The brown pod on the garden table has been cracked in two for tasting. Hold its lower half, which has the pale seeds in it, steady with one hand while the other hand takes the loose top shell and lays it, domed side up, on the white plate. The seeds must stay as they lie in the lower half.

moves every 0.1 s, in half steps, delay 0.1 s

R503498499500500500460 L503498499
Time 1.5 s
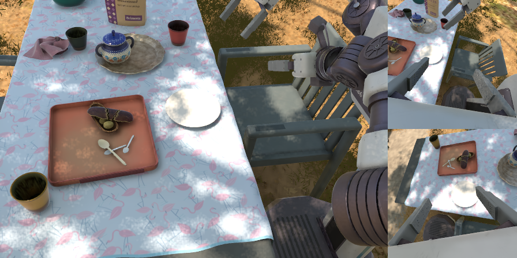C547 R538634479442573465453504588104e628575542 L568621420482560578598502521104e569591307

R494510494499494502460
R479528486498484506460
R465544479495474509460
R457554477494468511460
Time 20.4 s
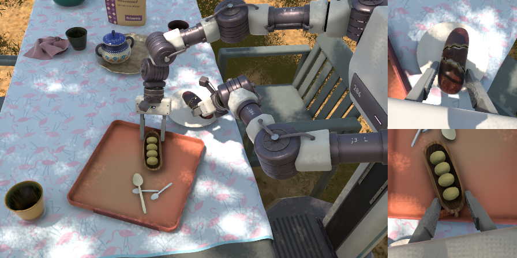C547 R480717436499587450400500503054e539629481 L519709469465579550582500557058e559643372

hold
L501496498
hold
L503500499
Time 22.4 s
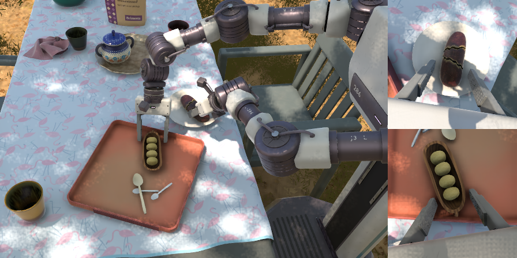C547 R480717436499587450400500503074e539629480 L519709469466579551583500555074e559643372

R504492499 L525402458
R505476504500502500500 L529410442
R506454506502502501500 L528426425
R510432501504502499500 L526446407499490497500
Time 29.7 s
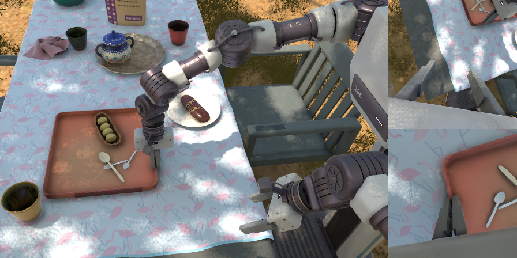C547 R485721413505597474401500483005e536626450 L543677351447583520536500593074e595608280

R498498554500494500500e499504515
R498498548500496500500e500508506
R498498542500496500500
R501498534500496500500
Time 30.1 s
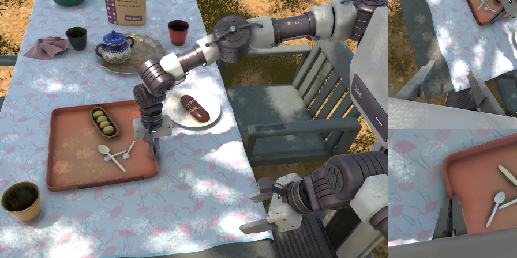C547 R483721421506597475403500477005e536626453 L543677351447583520536500593074e595608280

R500498530500498500500
R500498523500500500500e500498506
R502498518
R502498511500502500500
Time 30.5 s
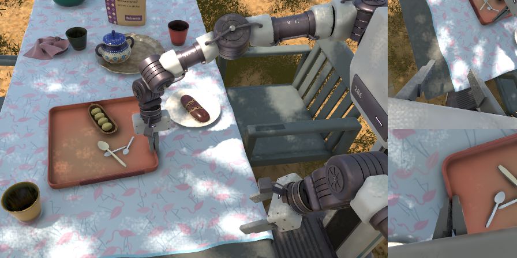C547 R483721427507597475404500474005e536626455 L543677351447583520536500593074e595608280

hold
hold
hold
R506496502500502500540
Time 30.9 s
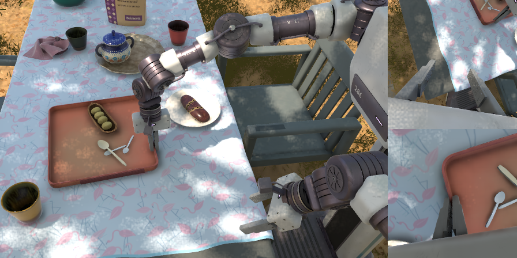C547 R482721427507597475404500474005e536626456 L543677351447583520536500593074e595608280

R506496502500502500540
R504494499500502500540
R506488500500502500540
R506472500500500500537
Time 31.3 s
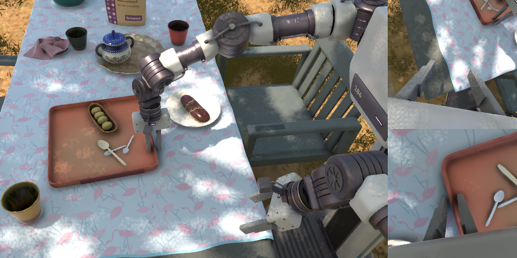C547 R482720428507597475403500474027e536625456 L543677351447583520536500593074e595608280

R506456502
R505434504
R504420506
R503408510
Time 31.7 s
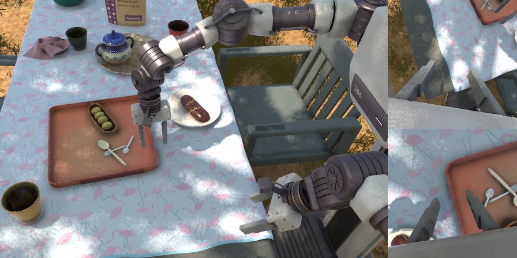C547 R482709428506597475403500474060e535618461 L543677351447583520536500593074e595608280

R504400512
R504398512
R502404511
R501418509
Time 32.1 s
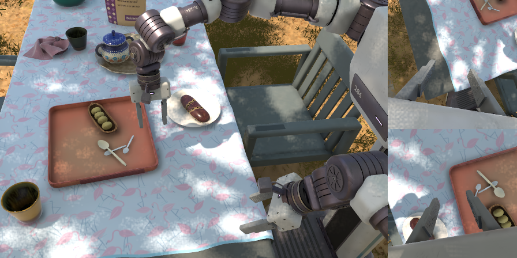C547 R482688430506597475403500474060e535604467 L543677351447583520536500593074e595608280

R504436508
R504464506500500500500
hold
hold
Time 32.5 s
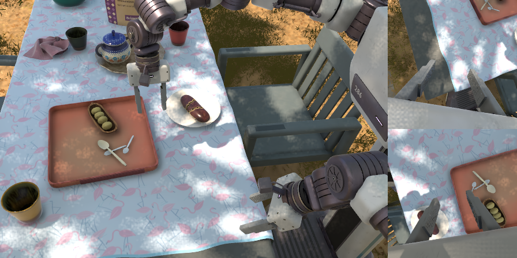C547 R482677431506597475403500475060e536595467 L543677351447583520536500593074e595608280

R504500501
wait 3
R506500500
hold
hold
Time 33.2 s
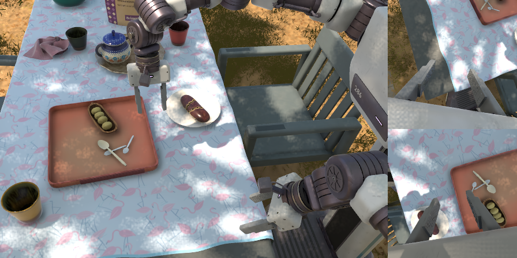C547 R482678431507597475403500474060e536595467 L543677351447583520536500593074e595608280

hold
hold
hold
hold
